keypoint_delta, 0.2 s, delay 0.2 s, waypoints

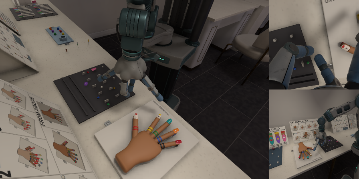R 13 424 416, 0 100 0, -36 0 -93, 8, tips 0 -13 157, 124 0 138, 0 14 157, -124 0 138. Base. Camera 510, 6 70 71, 100 -9 0

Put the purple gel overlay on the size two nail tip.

R392503556491500506507500494t500500500i500500500m500500500r499500500 B500500500
